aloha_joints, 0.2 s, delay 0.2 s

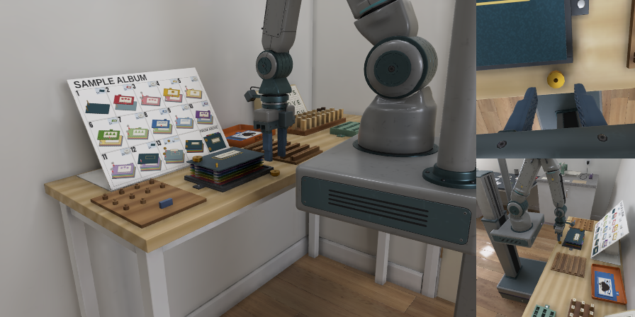R joints -2 23 -2 145 5 12 0, 352 3 59, 0 1 -100, -9 -100 -1, 44. Torso joints 510. Base. Camera -169 797 338, 60 -74 -29, -78 -62 -4
[-0.030, 0.395, -0.029, 2.533, 0.092, 0.216, 0.001, 0.40, 0.510, 0.000, 0.000, 0.000]

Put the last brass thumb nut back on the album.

[-0.020, 0.447, -0.018, 2.530, 0.094, 0.169, -0.011, 0.40, 0.510, 0.000, 0.000, 0.000]
